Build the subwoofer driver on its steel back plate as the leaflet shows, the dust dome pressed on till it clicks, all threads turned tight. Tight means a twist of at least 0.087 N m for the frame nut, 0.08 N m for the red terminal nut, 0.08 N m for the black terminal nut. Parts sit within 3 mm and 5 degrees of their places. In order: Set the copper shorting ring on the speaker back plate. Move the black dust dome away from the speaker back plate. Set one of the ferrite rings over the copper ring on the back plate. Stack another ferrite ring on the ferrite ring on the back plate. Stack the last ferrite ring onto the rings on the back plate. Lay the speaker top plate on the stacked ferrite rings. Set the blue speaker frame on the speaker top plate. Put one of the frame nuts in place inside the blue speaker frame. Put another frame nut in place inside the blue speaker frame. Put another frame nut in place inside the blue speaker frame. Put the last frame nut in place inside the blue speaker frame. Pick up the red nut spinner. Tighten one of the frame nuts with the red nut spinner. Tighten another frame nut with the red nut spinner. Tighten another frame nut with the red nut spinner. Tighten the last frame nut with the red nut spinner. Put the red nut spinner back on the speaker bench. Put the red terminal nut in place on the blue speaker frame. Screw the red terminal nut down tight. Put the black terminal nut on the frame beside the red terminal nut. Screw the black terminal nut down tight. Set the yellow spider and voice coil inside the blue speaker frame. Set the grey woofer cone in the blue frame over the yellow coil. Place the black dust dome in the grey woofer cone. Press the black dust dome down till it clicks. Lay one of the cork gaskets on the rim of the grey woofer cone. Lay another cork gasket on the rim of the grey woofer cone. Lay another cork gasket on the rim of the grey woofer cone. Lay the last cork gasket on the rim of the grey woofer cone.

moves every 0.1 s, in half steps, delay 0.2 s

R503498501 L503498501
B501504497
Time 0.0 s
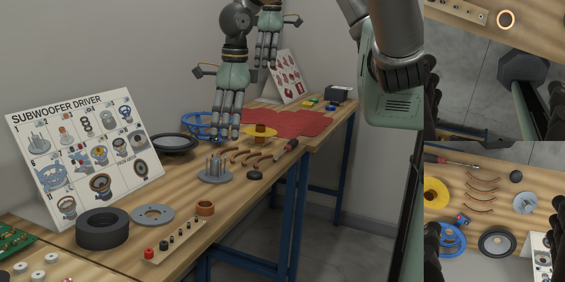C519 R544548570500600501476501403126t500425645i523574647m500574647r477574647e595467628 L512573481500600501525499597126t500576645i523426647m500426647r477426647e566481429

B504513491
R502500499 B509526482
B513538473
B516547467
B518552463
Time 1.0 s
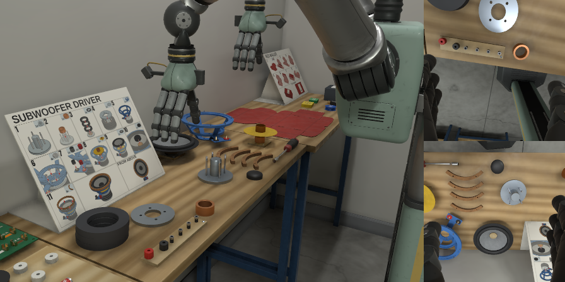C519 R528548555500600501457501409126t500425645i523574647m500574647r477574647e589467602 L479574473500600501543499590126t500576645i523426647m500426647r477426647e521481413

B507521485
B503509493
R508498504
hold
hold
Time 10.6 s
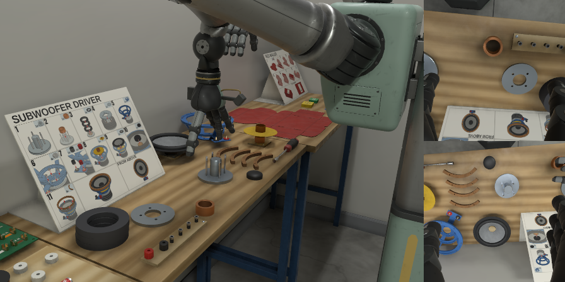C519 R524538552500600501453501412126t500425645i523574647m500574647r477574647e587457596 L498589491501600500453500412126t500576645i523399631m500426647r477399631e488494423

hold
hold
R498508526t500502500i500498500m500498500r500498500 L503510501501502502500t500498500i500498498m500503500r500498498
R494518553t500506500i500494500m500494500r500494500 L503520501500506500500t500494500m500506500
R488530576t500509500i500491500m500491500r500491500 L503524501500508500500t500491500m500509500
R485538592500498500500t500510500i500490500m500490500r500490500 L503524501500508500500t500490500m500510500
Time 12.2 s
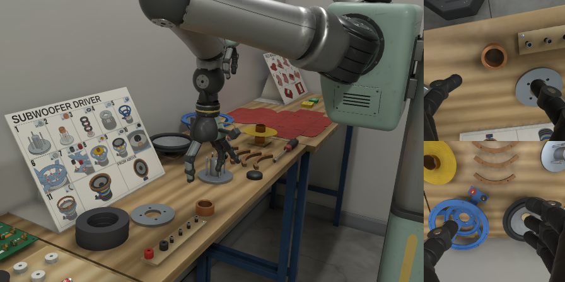C519 R513567606500600499457500410074t500449645i523540646m500540646r477540646e586476617 L499611491500600499431500428080t500552645i523400631m500454647r477400631e482506429

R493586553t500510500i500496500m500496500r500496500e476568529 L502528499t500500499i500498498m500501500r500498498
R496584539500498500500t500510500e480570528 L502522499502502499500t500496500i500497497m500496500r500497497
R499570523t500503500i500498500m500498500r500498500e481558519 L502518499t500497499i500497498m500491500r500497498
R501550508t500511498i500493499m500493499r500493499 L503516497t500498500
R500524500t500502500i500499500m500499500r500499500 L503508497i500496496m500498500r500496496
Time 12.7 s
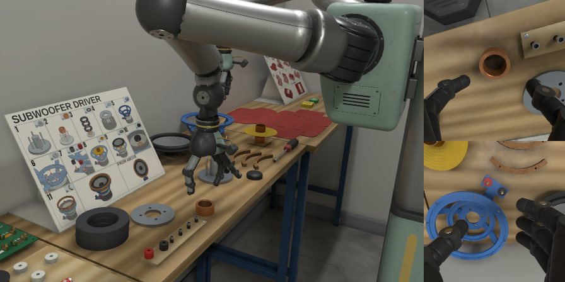C519 R510590622501600499458500409054t500462645i523533647m500533647r477533647e581494625 L499619492500600500426500433071t500548645i523401633m500459647r477401633e481510431

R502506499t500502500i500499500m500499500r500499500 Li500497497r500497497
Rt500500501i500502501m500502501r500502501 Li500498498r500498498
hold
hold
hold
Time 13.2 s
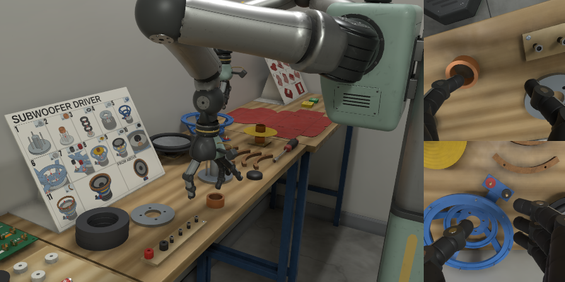C519 R510595622500600500458500409048t500466645i523532647m500532647r477532647e580496625 L499621492500600500426500433073t500546645i523398629m500456647r477398629e480511431

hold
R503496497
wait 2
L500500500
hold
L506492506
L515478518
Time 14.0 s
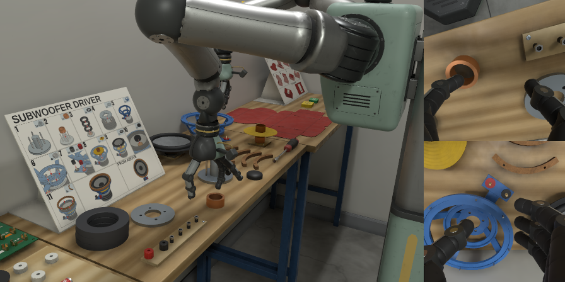C519 R510595622500600500458500409048t500466645i523532647m500532647r477532647e580495625 L499621492500600500426500433073t500546645i523398629m500456647r477398629e480511431

L524472534
L532474546
L529486541
L519502525
L508508510
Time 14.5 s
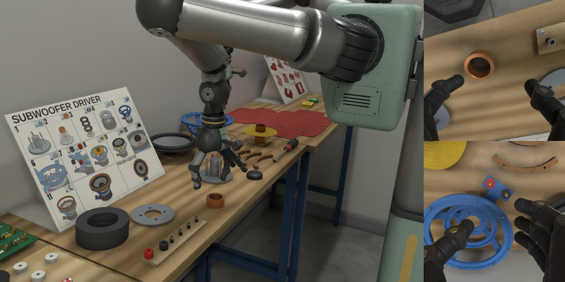C519 R510595622500600500458500409048t500466645i523532647m500532647r477532647e580495625 L504616500500600500426500433073t500546645i523398629m500456647r477398629e479508442

hold
hold
hold
hold
L504522501501502502500
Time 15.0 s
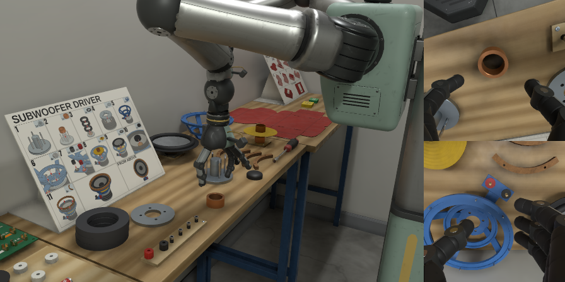C519 R510595622500600500458500409048t500466645i523532647m500532647r477532647e580495625 L505617502500600500426500433073t500546645i523398629m500456647r477398629e479509444

L504544501
L504552501e494532521
L504550499e496530518
L504542499
L502530499500500500500
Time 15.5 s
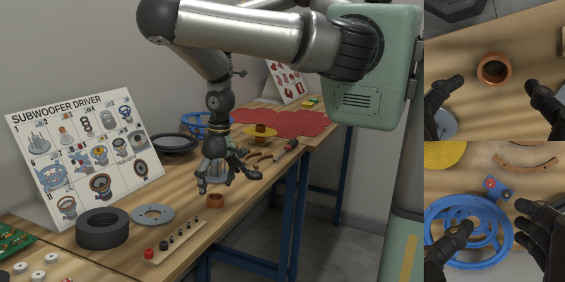C519 R510595622500600500458500409048t500466645i523532647m500532647r477532647e580496625 L506627503500600500426500433073t500546645i523398629m500456647r477398629e478516448

L502516499
hold
hold
hold
Lt500497500m500504500
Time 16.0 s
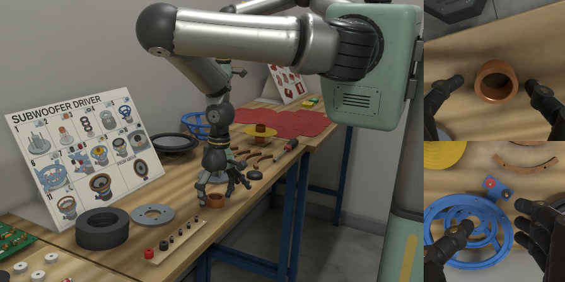C519 R510595622500600500458500409048t500466645i523532647m500532647r477532647e580496625 L506632503500600500426500433073t500546645i523398629m500456647r477398629e477519449

Lt500493500m500507500
Lt500490500m500510500
Lt500488500m500511500
Lt500488500m500512500
Lt500488500m500512500
Lt500499500m500501500
Lt500496499i500502502m500507498r500502502
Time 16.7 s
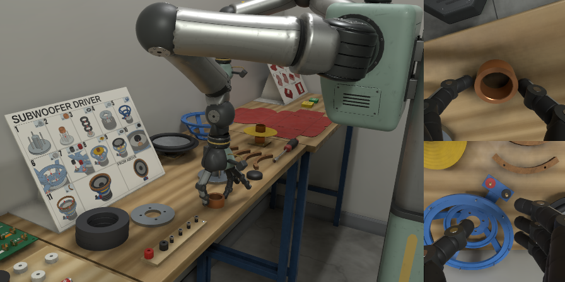C519 R510595622500600500458500409048t500466645i523532647m500532647r477532647e580496625 L506632503500600500426500433047t500534645i523398629m500470647r477398629e477519449

Lt500491497i500506505m500515495r500506505
Lt500488496m500519494
Lt500488497i500506505r500506505
Lt500486497i500506505m500520495r500506505
Li500507505r500507505
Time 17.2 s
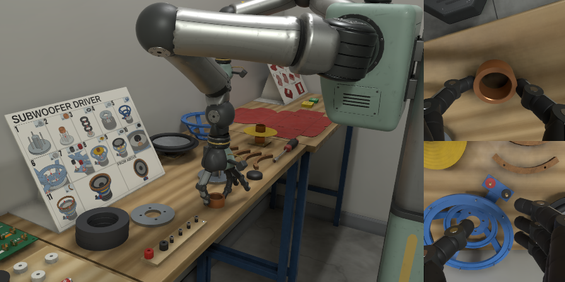C519 R510595622500600500458500409048t500466645i523532647m500532647r477532647e580496625 L506632503500600500426500433044t500533645i523403634m500471646r477403634e477519449

Li500507505r500507505
Li500507504r500507504
L502484499i500507504r500507504
L501460502500498500500
L499438522500492500500i500506503m500521494r500506503
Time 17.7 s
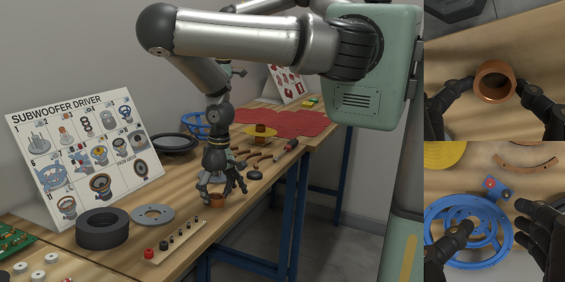C519 R510595622500600500458500409048t500466645i523532647m500532647r477532647e580496625 L506631503500600500426500433044t500532645i523413641m500471647r477413641e477518449

L499426553500484500500
L498430583501476502500i500505502r500505502e511454570
L498442602498470501500i500504502r500504502
L496454613500466500500
L495464618500466500500
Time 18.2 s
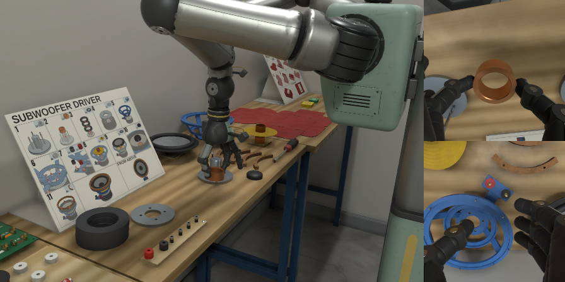C519 R510595622500600500458500409048t500466645i523532647m500532647r477532647e580495625 L505614519500600500438500421044t500532645i523420644m500471647r477420644e480507461

L497478609500472500500
L498492596501478502500e524508585
L500510570503484501500e522512566
L499524534
L499524509
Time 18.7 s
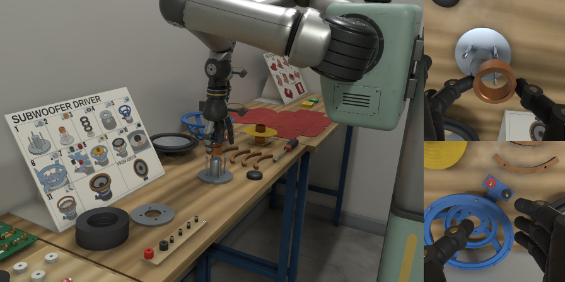C519 R510595623500600500458500409048t500466645i523532647m500532647r477532647e581495625 L505611547500600499459499409044t500532645i523422645m500471647r477422645e486508483

hold
hold
hold
hold
L501500497500498500500
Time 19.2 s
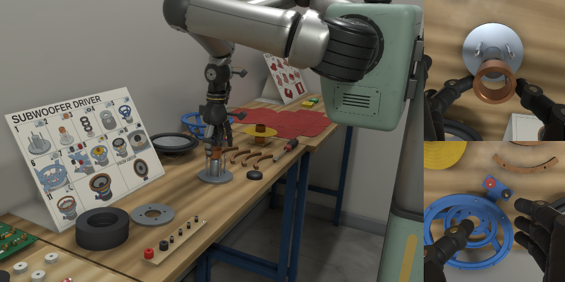C519 R510595622500600500458500409048t500466645i523532647m500532647r477532647e581495625 L504614549500600500460500408044t500532645i523422645m500471647r477422645e486510485

L501498497499498498500
L506492498497496492500
L512488498496492489500
L509490497497494491500
hold
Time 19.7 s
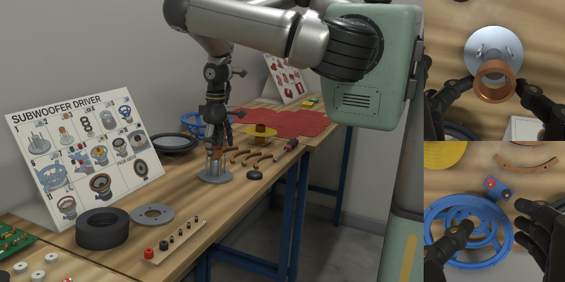C519 R510595622500600500458500409048t500466645i523532647m500532647r477532647e581496625 L506613549505600498463500407044t500532645i523422645m500471647r477422645e486510485

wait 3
L501498496
hold
L501498496
hold
hold
L501510497502502506500
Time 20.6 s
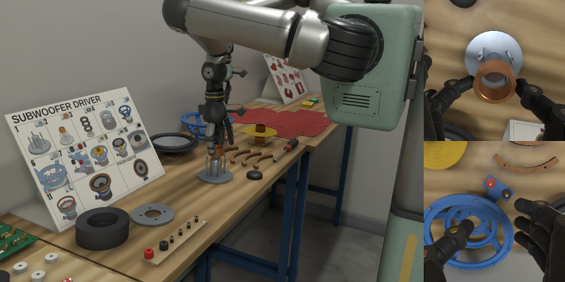C519 R510595623500600500458500409048t500466645i523532647m500532647r477532647e581496625 L506613548507600497464500407044t500532645i523422645m500471647r477422645e486511485

L503526497503504509500
L504538499502504506500
L502544499501502502500
L499546498
L501544497
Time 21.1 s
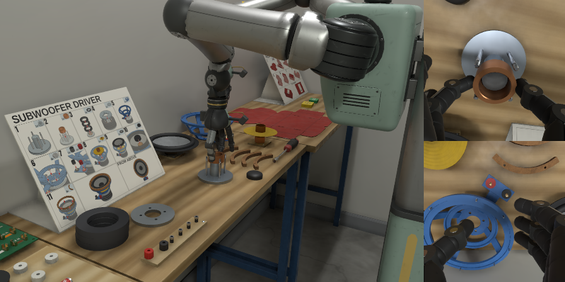C519 R510595622500600500458500409048t500466645i523532647m500532647r477532647e581496625 L506621549502600498462499408044t500532645i523422645m500471647r477422645e486515487

L501536497
L502526499
L501510497
L501502497
hold
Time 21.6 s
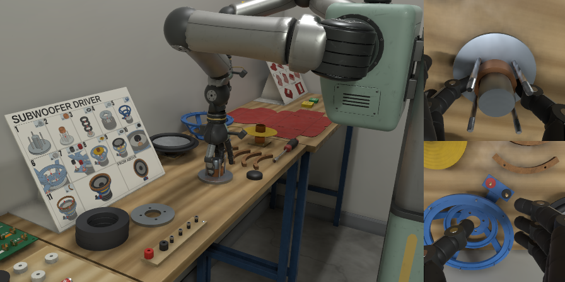C519 R510595622500600500458500409048t500466645i523532647m500532647r477532647e581495625 L506630549502600498462499408044t500532645i523422645m500471646r477422645e486521488

hold
Lt500487497i500501500m500515496r500501500
Lt500495501m500512498
Lt500513505i500502501m500491504r500502501
Lt500532503i500502501m500472504r500502501
Lt500540499i500503501m500465502r500503501
Lt500533496m500465497
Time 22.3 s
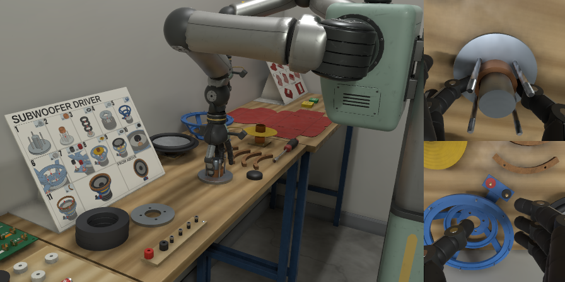C519 R510595622500600500458500409048t500466645i523532647m500532647r477532647e581496625 L506630549502600499462500408052t500538648i523423646m500468649r477423646e486521488

Lt500518496m500478495
Lt500508497
Lt500505498m500495498
L501496497t500501499i500502500m500501500r500502500e504492507
L501480497t500496499i500506500m500505500r500506500e503484503
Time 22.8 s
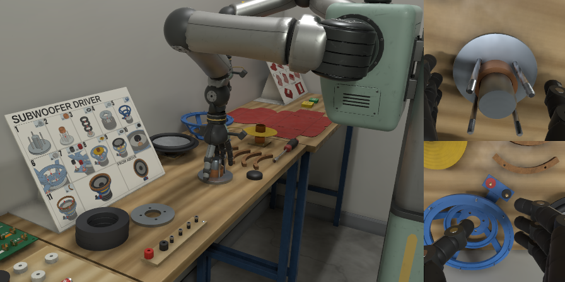C519 R510595622500600500458500409048t500466645i523532647m500532647r477532647e581496625 L506630549502600498462499408126t500573646i523426646m500428647r477426646e486521488

L501464497t500492500i500509500m500509500r500509500
L501456497t500490500i500510500m500510500r500510500
L501450497t500490500i500510500m500510500r500510500
L501448497t500492500i500510500m500511500r500510500
L501446496t500494500i500511500m500511500r500511500
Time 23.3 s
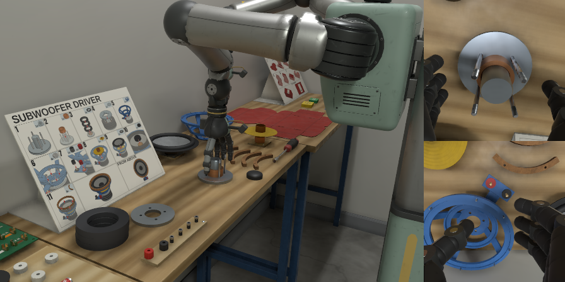C519 R510595622500600500458500409048t500466645i523532647m500532647r477532647e581495625 L506622549502600498462499408110t500565645i523437647m500437647r477437647e486515487

L503446497t500494500i500511500m500511500r500511500
L506448498t500494500i500512500m500511500r500512500
L512462498t500493499i500511500m500510500r500511500e507474502
L520476497t500492499i500505500m500504500r500505500
L542492499501498502500t500491500i500504500m500504500r500504500e510490516
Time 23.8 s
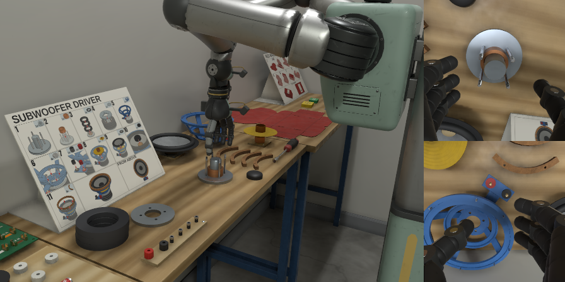C519 R510595622500600500458500409048t500466645i523532647m500532647r477532647e581495625 L507608549502600499462500408085t500556646i523453647m500453647r477453647e486507485

L561506500501496502500t500490500e519486532
L572518501501494502500t500499500e518496536
L577526502501494502500t500496500i500505500m500505500r500505500e518514542
L575536502503494501500t500500499i500501500m500501500r500501500e516526541
L570542502503494501500t500496500e516534541
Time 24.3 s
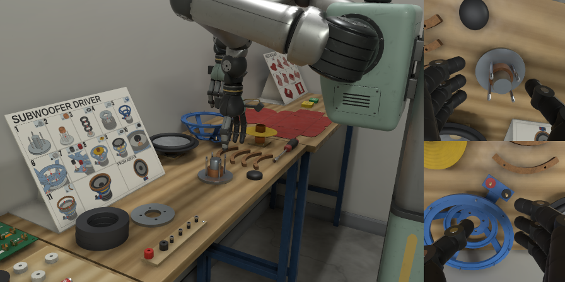C519 R510595622500600500458500409048t500466645i523532647m500532647r477532647e581495625 L521609549501600499465499406071t500547645i523459647m500459647r477459647e491505493

L559548499t500496500i500501500m500501500r500501500
L546548499501496502500t500497500i500499500m500499500r500499500
L525544500
L509536497
L503520497
